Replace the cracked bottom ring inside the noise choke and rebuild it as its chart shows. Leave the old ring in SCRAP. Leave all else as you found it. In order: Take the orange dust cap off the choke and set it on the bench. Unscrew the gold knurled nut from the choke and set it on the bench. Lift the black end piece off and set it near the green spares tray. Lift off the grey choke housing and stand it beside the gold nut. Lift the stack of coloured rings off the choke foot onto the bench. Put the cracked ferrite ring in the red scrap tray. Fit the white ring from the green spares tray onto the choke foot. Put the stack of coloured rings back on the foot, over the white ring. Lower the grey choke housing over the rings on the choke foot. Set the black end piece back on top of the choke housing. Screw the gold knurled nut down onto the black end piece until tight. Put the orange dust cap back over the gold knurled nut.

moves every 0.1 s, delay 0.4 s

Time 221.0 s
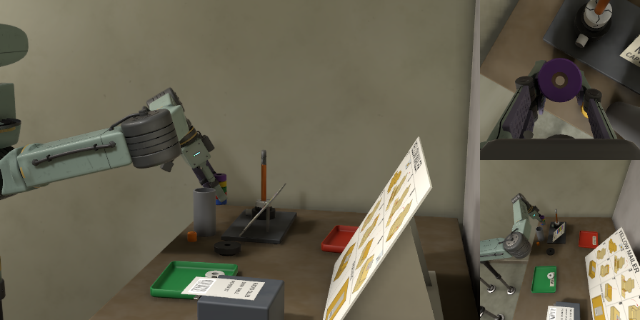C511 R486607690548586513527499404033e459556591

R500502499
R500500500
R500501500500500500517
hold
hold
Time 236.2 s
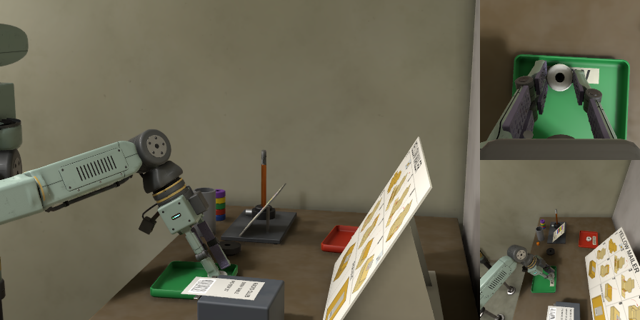C511 R487614581549587494487500401033e389575527

R501480503
R504473515500498500500
R508471529500497500500e527482507
R511474540500496500500e538482512
R512478547500496500500
R513481549500495500500
R513481551500495500500
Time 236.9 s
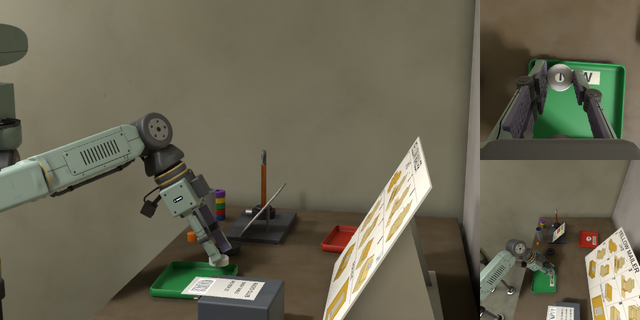C511 R488605585549587495489500401033e392571528

R513481550500495500500
R512482548500495499500
R512481549501495499500
R513481550501495499500e536487532
R513481549500495500500
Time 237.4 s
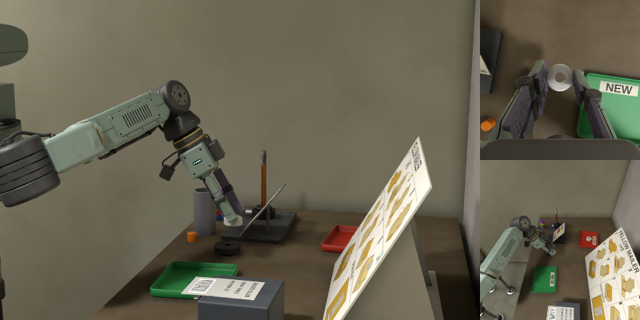C511 R495593611549587498497499400033e414559537

R513481548500495500500
R513480550500495499500
R512481549501495499500
R513481550501495499500
R513482549500495499500e526500542
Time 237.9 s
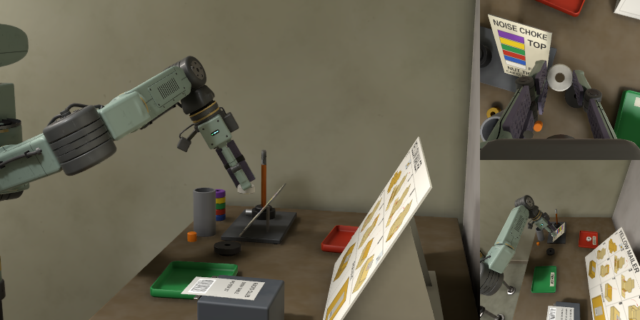C511 R502583638549587503506500400033e434550553

R513481549500495499500e527506545
R512482548500495500500e521501545
R511485542500496500500
R509488536501496499500
R506498521
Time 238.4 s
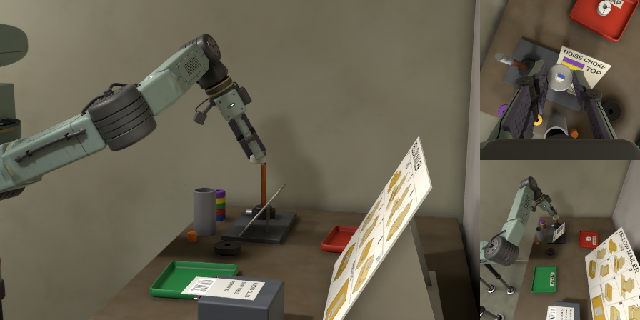C511 R509573665549587507515500401033e448544576

R503507510
R501507503500499500500
hold
hold
hold
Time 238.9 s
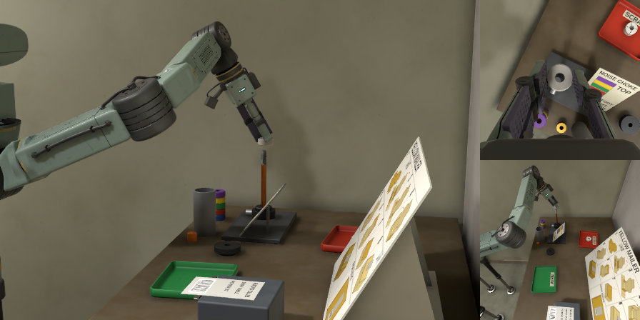C511 R514568683548587511521500402033e456543595

R498501500
R496501500500501499500
hold
R499500499
hold
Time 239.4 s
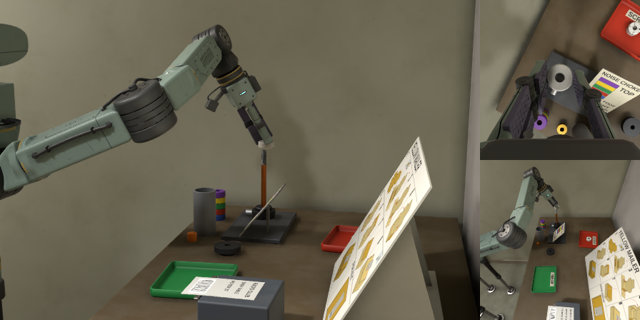C511 R514569683548587511522500402033e456544596

hold
hold
R499502501
R499505501
R500506500
R500505500
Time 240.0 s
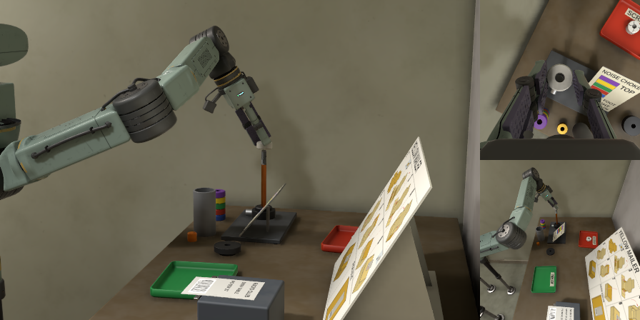C511 R513570683549587510521500402033e456543595

R500503500
hold
hold
R500509500
R500519500
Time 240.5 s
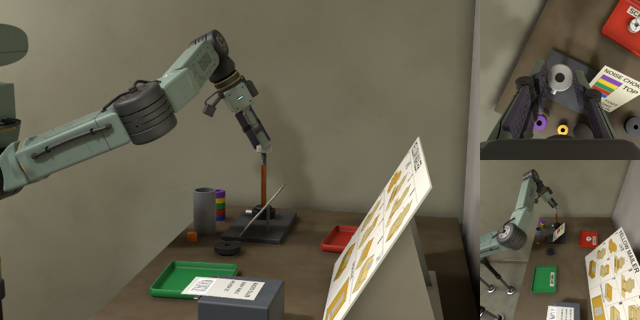C511 R513572683549587510521500402033e456544594

R500527500
R499530500
R500531500500499501500
R500532500
R500533500e504518496
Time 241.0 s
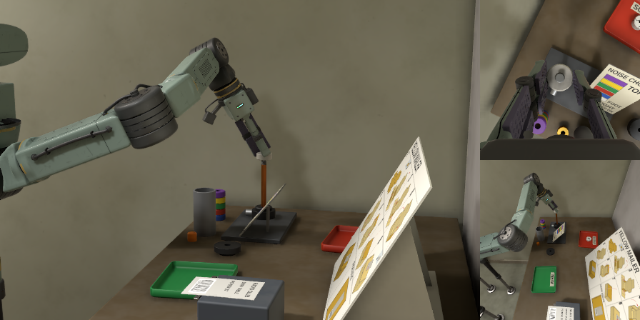C511 R513578683549587510521500402033e456546594

R500532500e504519496
R499530500
R499525500
R500518500
R500510500
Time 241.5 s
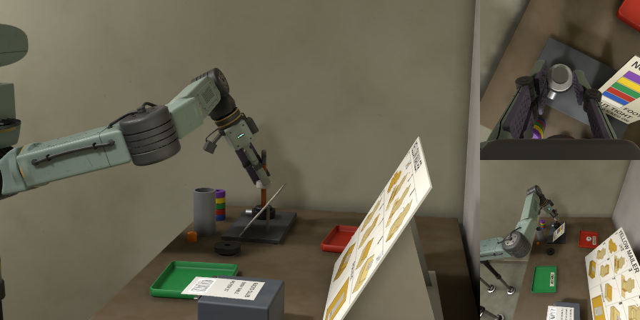C511 R513595683548587511522500402033e458554591

hold
hold
R500502500
hold
R500500500
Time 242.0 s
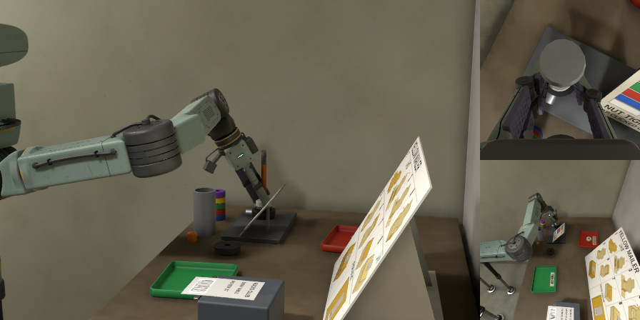C511 R513605683548587511522500402033e459560590

hold
hold
hold
R500500500500500500511
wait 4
R497495499
R493488498
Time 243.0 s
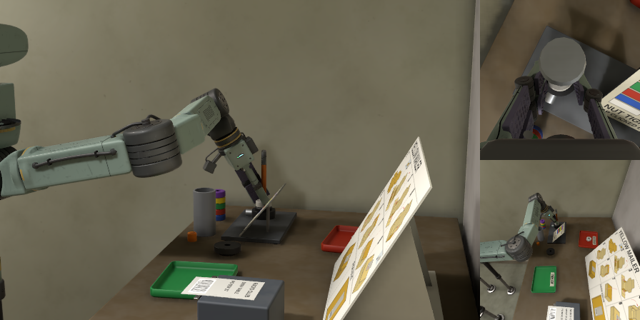C511 R513605683548587511522500402037e459560590

R486476497
R480466496
R475463496
R470468498500500500509
R464487503500498500500
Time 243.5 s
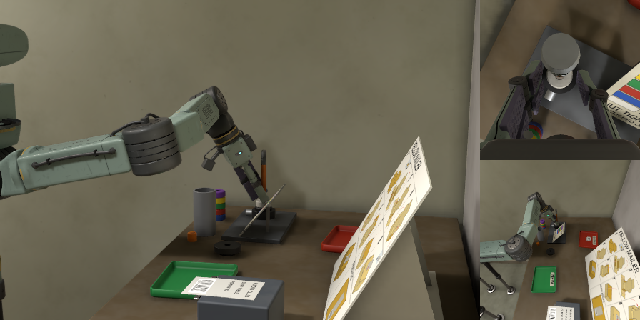C511 R511603683548587511522500402045e459559589

R459510508500497501500e500501499
R460524510500497501500e504509503
R463526511500497500500
R471521508500497500500
R479515506
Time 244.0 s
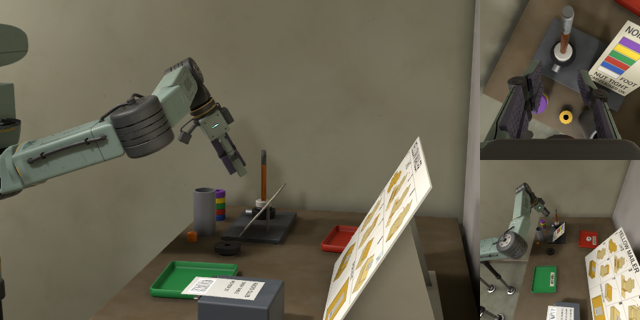C511 R496588682549587512523500403048e455549586

R489508504500499501500
hold
hold
hold
R504506501
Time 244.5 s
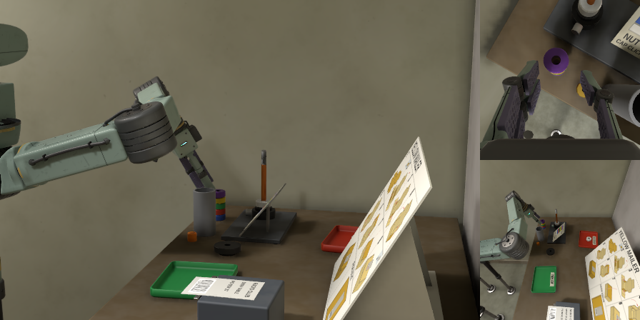C511 R479599687548587514528500404054e457552588

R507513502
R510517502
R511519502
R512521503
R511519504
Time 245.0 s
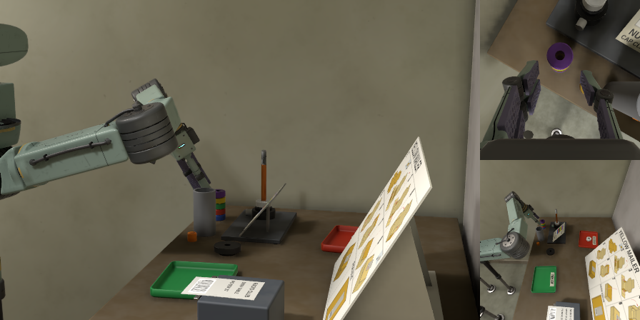C511 R478601687547587514528500404053e457553589

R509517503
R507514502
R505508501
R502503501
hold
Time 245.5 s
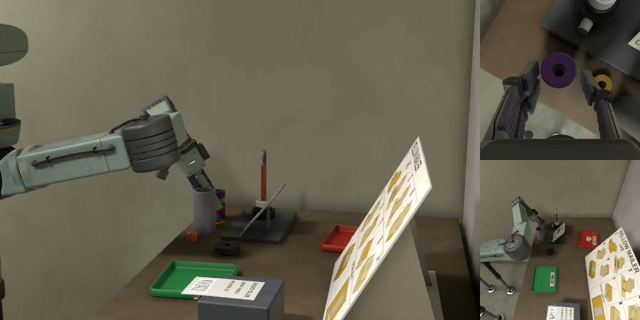C511 R484611689547587514528500404054e459558590

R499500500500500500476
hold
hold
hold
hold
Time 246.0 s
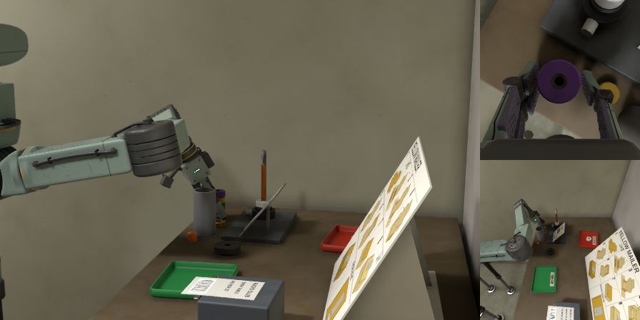C511 R486615690547587514528500404054e460560591

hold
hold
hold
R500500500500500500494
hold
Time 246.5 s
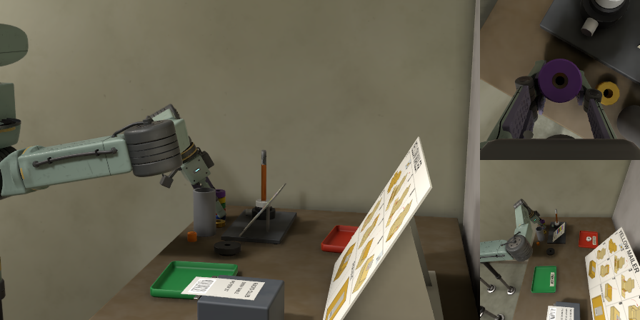C511 R486615690547587514528500404034e460560591

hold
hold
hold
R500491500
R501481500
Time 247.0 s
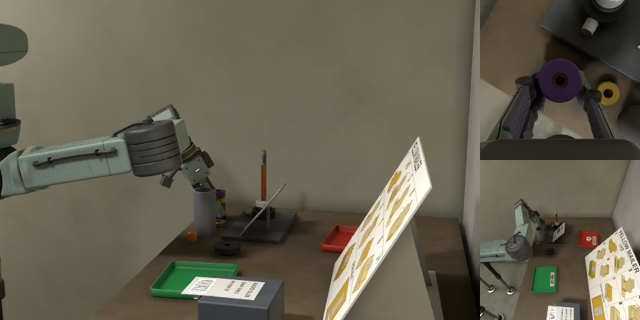C511 R486615690547587514528500404033e460560591

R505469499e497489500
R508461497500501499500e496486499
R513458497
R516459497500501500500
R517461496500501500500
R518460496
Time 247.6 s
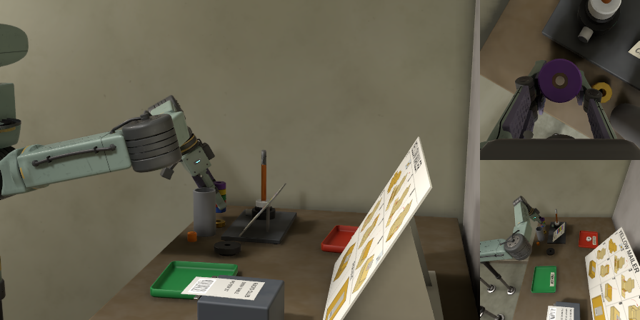C511 R487608690547587514528500404033e459557590

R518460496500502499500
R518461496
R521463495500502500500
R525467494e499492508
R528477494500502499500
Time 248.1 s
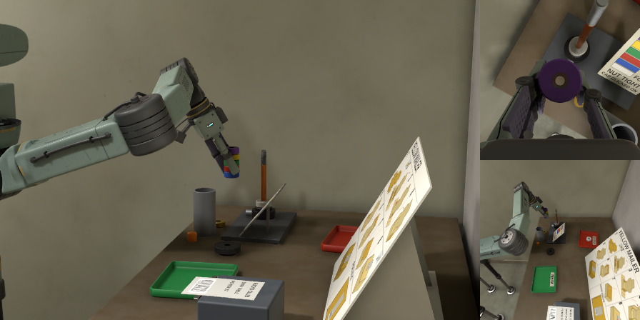C511 R496586687547587513527500404033e456548591

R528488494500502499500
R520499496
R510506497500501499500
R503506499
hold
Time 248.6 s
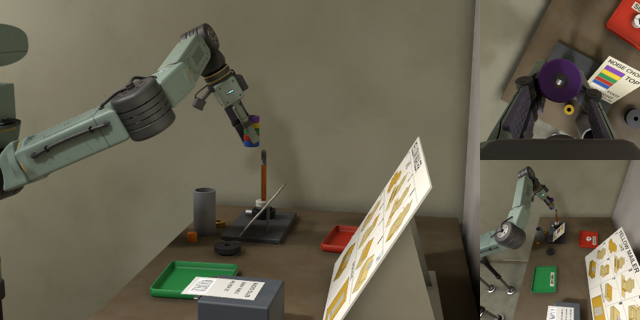C511 R508568685547587512523500403033e455542595

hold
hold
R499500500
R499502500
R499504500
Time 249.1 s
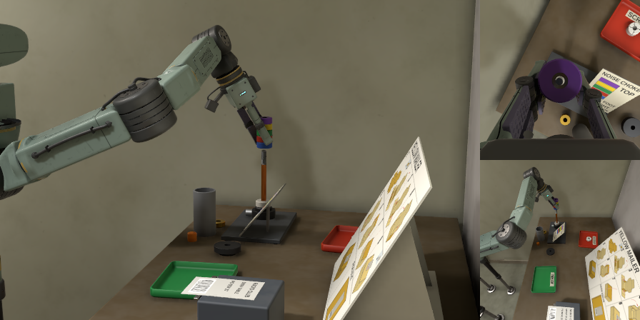C511 R514569683548587511522500402033e456543595

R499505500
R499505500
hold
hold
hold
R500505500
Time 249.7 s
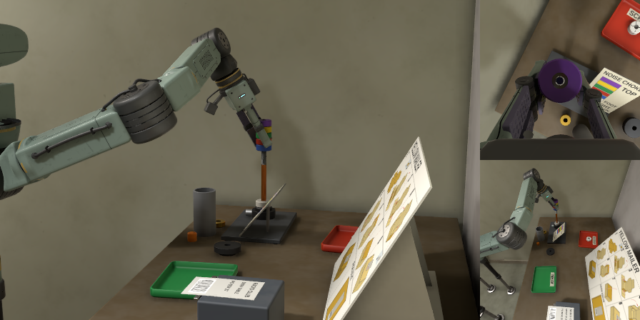C511 R514571684548587511522500402033e456544595

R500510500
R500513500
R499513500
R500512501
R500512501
